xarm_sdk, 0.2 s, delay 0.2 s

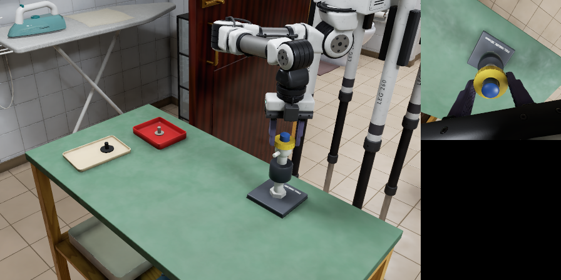R 669 207 185, 0 1 -100, -77 63 1, 52. Base. Camera 1399 798 732, -55 -66 -51, -78 63 2
arm.set_servo_cartesian([668.8, 207.0, 185.0, 179.6, 0.1, -129.2])
arm.set_gripper_position(403)
base.move(0.0, 0.0, 0.0)

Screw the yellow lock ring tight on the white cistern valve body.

arm.set_servo_cartesian([669.1, 206.1, 184.0, 179.6, 0.1, -167.7])
arm.set_gripper_position(326)
